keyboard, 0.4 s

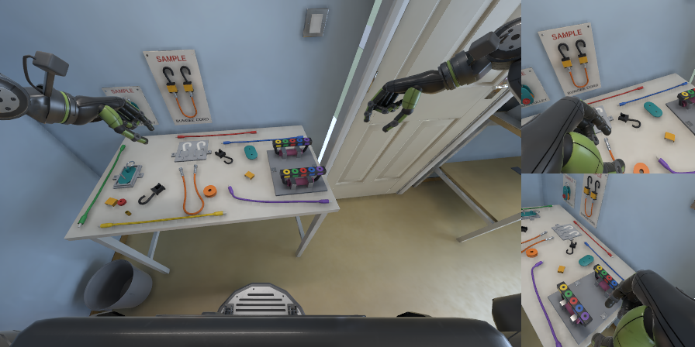R 311 265 401, -27 94 -19, -57 1 82, 23, tips 15 21 124, 15 74 126, 6 43 74, -10 40 66, -22 39 59. L -297 278 371, 50 86 6, 9 1 -100, 22, tips 15 -21 125, 15 -73 125, 7 -44 74, -10 -40 66, -21 -39 60. Base. Head 0 50. Camera 1387, 0 77 64, 100 0 0

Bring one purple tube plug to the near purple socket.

R> a2 L> a2 f1 B -8 98 -1.9
